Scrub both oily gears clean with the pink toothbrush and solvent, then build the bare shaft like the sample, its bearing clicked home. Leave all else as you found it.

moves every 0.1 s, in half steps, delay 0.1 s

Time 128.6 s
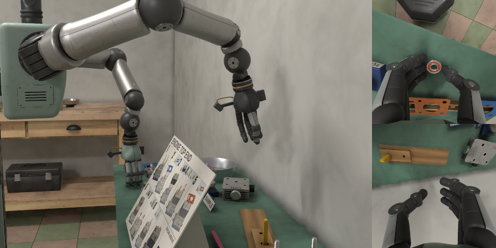C510 R553561556526596508488495599025t500477645i523521647m500520647r477521647e485476497 L448625642500600500457500590029t500524645i523478646m500478647r477478646e425509697

Lt500493497i500501499m500504498r500501499
Lt500488496i500503499m500507498r500503499
Li500504499m500508498r500504499
Lt500489497i500504499m500509498r500504499
Lm500511498
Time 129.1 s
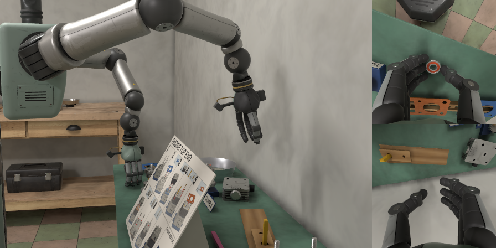C510 R553561556526596508488495599025t500477645i523521647m500520647r477521647e485476497 L448625642500600500457500590026t500521644i523481645m500477646r477482645e425509697

Lt500492498m500511498
Lt500491497i500501500m500512497r500501500
hold
L499490498t500490497i500502500r500502500
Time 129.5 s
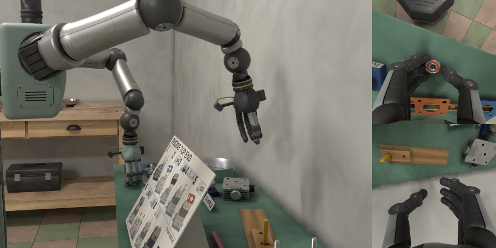C510 R553561556526596508488495599025t500477645i523521647m500520647r477521647e485476497 L448625642500600500457500590026t500520644i523484645m500477647r477484645e425509697

L500474497
L502454493499502498500t500494498i500499500m500511497r500499500e503464500
L504434489499506498500t500497500i500497501m500510498r500497501e502452499
L509412486500508500500t500498500m500509498e504442492
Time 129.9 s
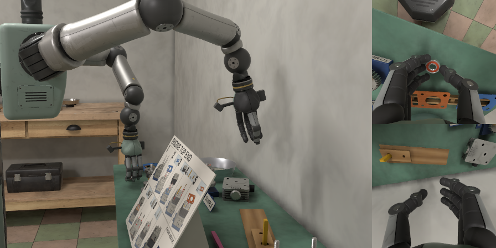C510 R553562556526596508488495599025t500477645i523521647m500520647r477521647e485476497 L449618641501600500458501591026t500520644i523484645m500476647r477485645e425505697

L514398479501510502500
L521396469500512500500t500496498
L530404460500514500500
L540424447501514502500t500493498i500501500m500509498r500501500
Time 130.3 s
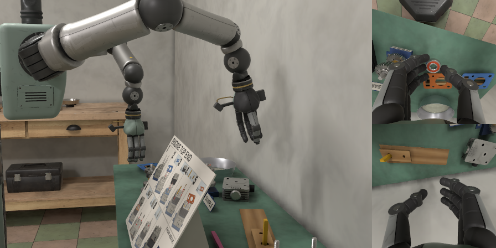C510 R553561556526596508488495599025t500477645i523521647m500520647r477521647e485476497 L453597635501600500466501594027t500522645i523482646m500477647r477483646e425492695

L547448436501514502500t500491498i500502500m500510498e542464440
L551476431500514500500t500489497i500503499m500511497r500503499e548484431
L549500432500512500500t500489496i500503499m500513496e548504431
L542518443500510500500t500495498i500499500m500509497r500499500e543518437
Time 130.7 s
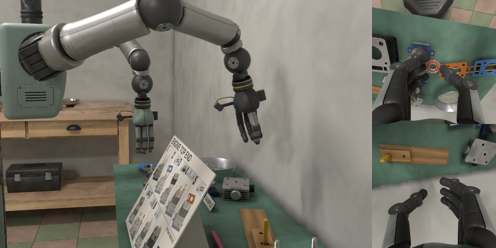C510 R553561556526596508488495599025t500477645i523521647m500520647r477521647e485476497 L464588621500600500476500597026t500520645i523484645m500476648r477484645e433484683

L533524455499508498500t500499500i500497501m500507498r500497501e532520450
L523524470
L512518483499502498500m500508498
L504510495
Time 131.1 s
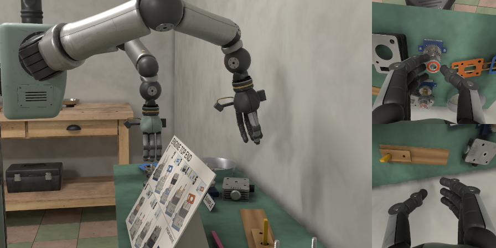C510 R553561556526596508488495599025t500477645i523521647m500520647r477521647e485476497 L471593612500600500480500598027t500522645i523482646m500477647r477482646e441488672

hold
hold
hold
L498500501
L501502502
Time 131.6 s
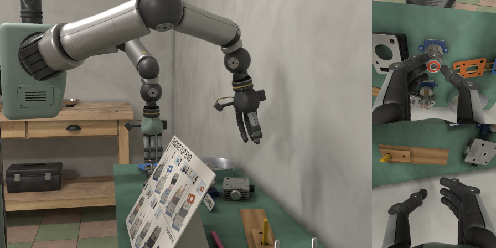C510 R553561556526596508488495599025t500477645i523521647m500520647r477521647e485476497 L472594612500600500481500598027t500522646i523482646m500477647r477482646e441489671

L501506502
L501506502
L498508501
L498510501
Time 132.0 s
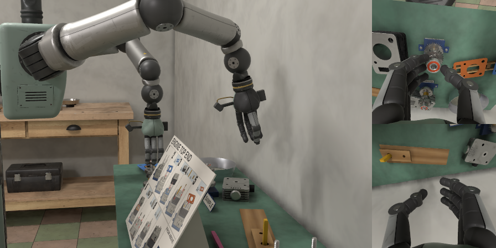C510 R553561556526596508488495599025t500477645i523521647m500520647r477521647e485476497 L472595612500600500481500598027t500522646i523482646m500477647r477482646e442490671

L497510500
L497508500
L498510501
L497510502t500496498m500503499
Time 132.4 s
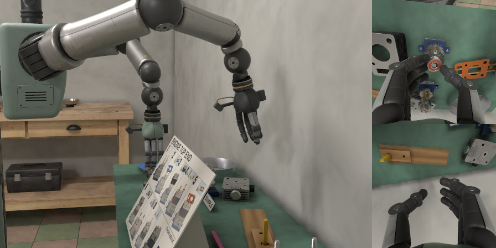C510 R553561556526596508488495599025t500477645i523521647m500520647r477521647e485476497 L472598612500600500481500598023t500521645i523482646m500480647r477482646e442491670

L497498502t500497499m500503500
hold
hold
Lt500499500
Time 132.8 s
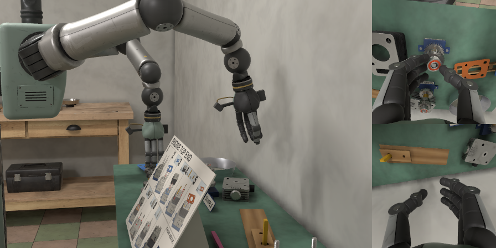C510 R553561556526596508488495599025t500477645i523521647m500520647r477521647e485476497 L473598612500600500481500598023t500520644i523482646m500479647r477482646e442491670

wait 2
Lm500503499
L497498502m500501500
Lt500501500m500499500
L497500502i500499500r500499500
Lt500502500i500498500m500499500r500498500
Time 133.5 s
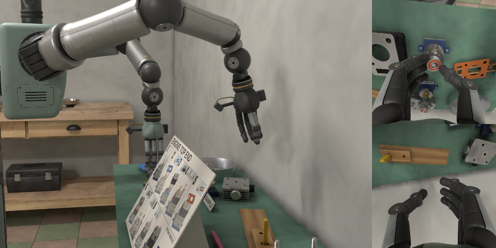C510 R553561556526596508488495599025t500477645i523521647m500520647r477521647e485476497 L472598612500600500481500598024t500520645i523482646m500478647r477482646e442491671

Lt500502500i500498500r500498500
Lt500503500i500497500m500498500r500497500
Lt500507500i500493500m500494499r500493500
hold
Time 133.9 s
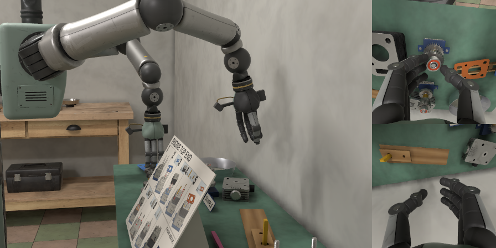C510 R553561556526596508488495599025t500477645i523521647m500520647r477521647e485476497 L472598612500600500481500598028t500522645i523480646m500477648r477480646e442492671

Lm500497499
Lr500498501
Lm500501500
Lr500499500
L496490501
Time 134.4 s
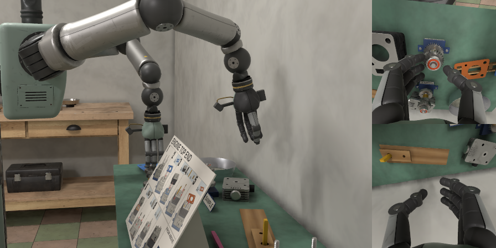C510 R553561556526596508488495599025t500477645i523521647m500520647r477521647e485476497 L472598612500600500481500598038t500528645i523474646m500473646r477473647e442492671

L496484501
L498482501
L497484500
hold
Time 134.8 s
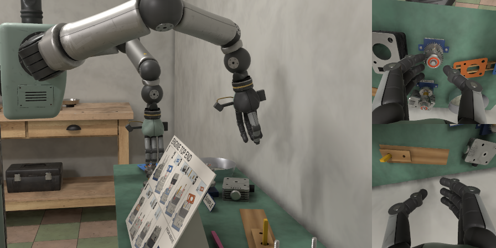C510 R553561556526596508488495599025t500477645i523521647m500520647r477521647e485476497 L473595612500600500481500598037t500528645i523474646m500473646r477473646e442490671

L496496501
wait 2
L494498499t500499500m500501500r500501500
L493498498t500496500i500504500m500505500r500504500
Lt500492500i500507500m500508500r500508500
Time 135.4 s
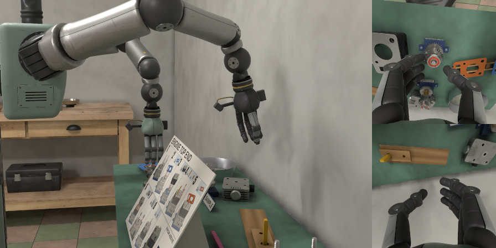C510 R553561556526596508488495599025t500477645i523521647m500520647r477521647e485476497 L472594612500600500481500598037t500528645i523474646m500474646r477473646e441489671

L496500501t500490500i500510500m500510500r500510500
L496508501t500496499i500501500m500502500r500501500
L497514502t500484494i500508498m500509497r500508498
L498518501t500499500i500501500m500502500r500502500
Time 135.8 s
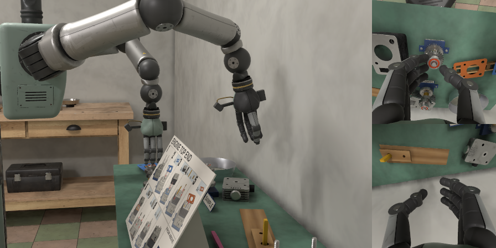C510 R553561556526596508488495599025t500477645i523521647m500520647r477521647e485476497 L471596611500600500481500598021t500520644i523481646m500481646r477481646e442490671

L498518501t500498502i500503501m500503501r500503501
L497516500t500500501i500500501m500500501r500501500
L497516502t500484493i500509497m500507498r500509497
L497522502501502502500t500472485i500516494m500514496r500516494
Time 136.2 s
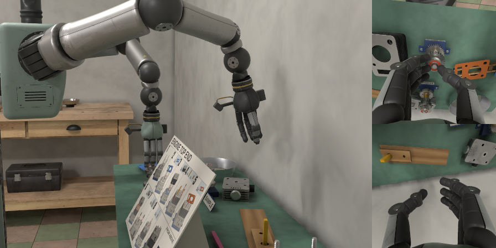C510 R553561556526596508488495599025t500477645i523521647m500520647r477521647e485476497 L472598611501600500481500598012t500516644i523484646m500486645r477485646e442492671

L497524502t500475487i500513495m500513496r500512495
L497526500t500479489i500505498m500511497r500505498
L497528500t500482492i500499501m500509499r500498501
Lt500485493i500496502m500508500r500496502
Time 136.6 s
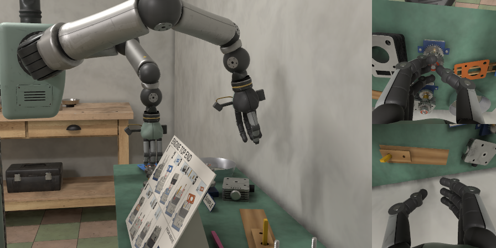C510 R552561556526596508488495599025t500477645i523521647m500520647r477521647e485476497 L472598612500600500481500598009t500513643i523497641m500486643r477497641e442492670

Lt500487494i500496502r500496502
Lt500488495i500496501m500507500
Lr500498501
hold
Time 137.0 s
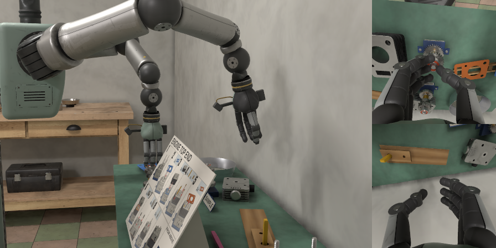C510 R552561556526596508488495599025t500477645i523521647m500520647r477521647e486476497 L472598612500600500482500598009t500513643i523492643m500486643r477493643e442492670

Lt500487494i500501500
L497524500t500486494m500508500r500501500
L497510500500500500500
L497496500m500507500
L497488500t500496498i500492502m500499502r500492502
L498482497t500517502i500476504m500481504r500476504
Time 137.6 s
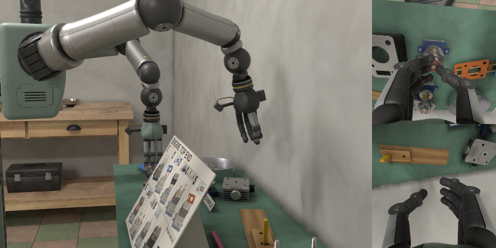C510 R553562556526596508488495599025t500477645i523521647m500520647r477521647e485476497 L472598612500600500481500598007t500512643i523493643m500488644r477493644e442492670

L498474497t500532503i500471504m500473503r500468503
L496470501t500532503i500473501m500473501r500472501e496476501
L492460506
L488450511i500491499m500492499
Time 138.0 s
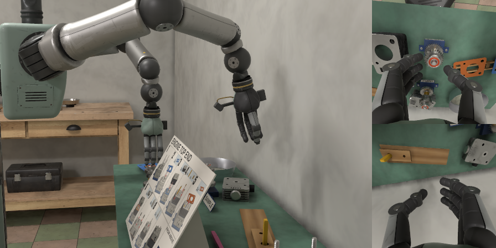C510 R553561556526596508488495599025t500477645i523521647m500520647r477521647e485476496 L472593611500600500482500598051t500534646i523466648m500465648r477465647e441489671

L477440520
L467436530e470454533
L459438539e460438533
L453444544e452440539
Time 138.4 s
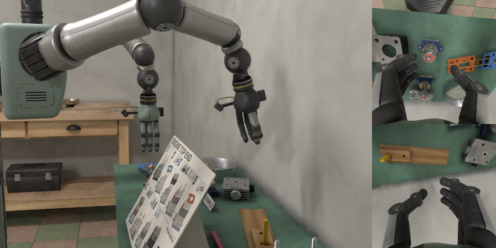C510 R553561556526596508488495599025t500477645i523521647m500520647r477521647e485476497 L468581616500600500482500598069t500544645i523457647m500457647r477457647e436480676

L453452544e453460541
L461460537e459474539
L472470526
L481482517
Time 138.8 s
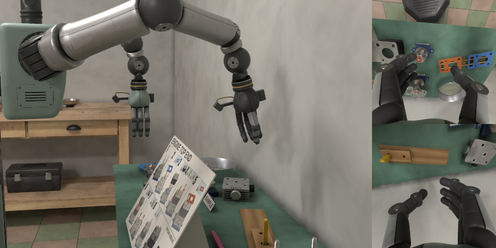C510 R553561556526596508488495599025t500477645i523521647m500520647r477521647e485476497 L459570624500600500482500598069t500544645i523457647m500457647r477457647e426470685

L489492508
hold
hold
hold
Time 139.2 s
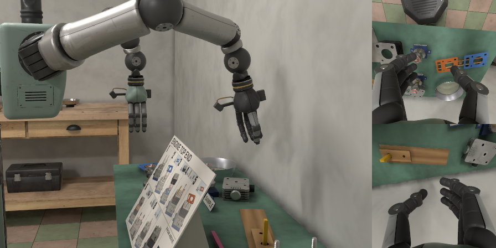C510 R553561556526596508488495599025t500477645i523521647m500520647r477521647e485476497 L457568627500600500481500598069t500544645i523457647m500457647r477457647e424469687

hold
hold
hold
hold
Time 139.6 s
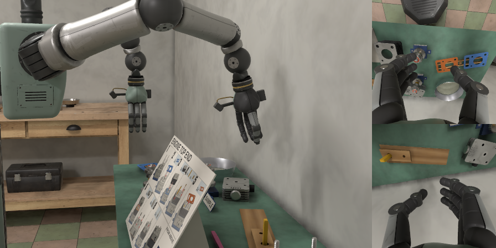C510 R553561556526596508488495599025t500477645i523521647m500520647r477521647e485476497 L457568627500600500481500598069t500544645i523457647m500457647r477457647e424469687

hold
hold
hold
hold
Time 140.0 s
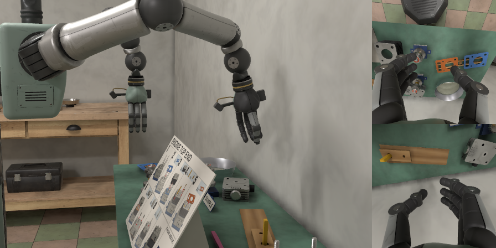C510 R553561556526596508488495599025t500477645i523521647m500520647r477521647e485476497 L457568627500600500481500598069t500544645i523457647m500457647r477457647e424469687

done
